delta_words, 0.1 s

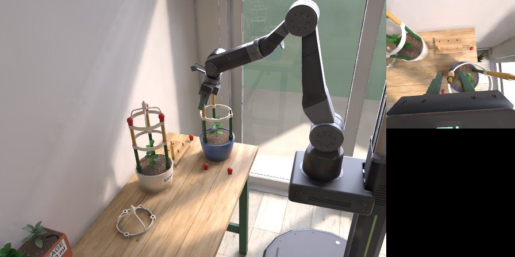R -5 689 1344, -32 94 12, 36 0 93, 42. Base. Camera 988, -4 52 86, 100 7 0

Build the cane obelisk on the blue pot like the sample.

R left 8 up 15 away 3 tipaway 0 B500500500
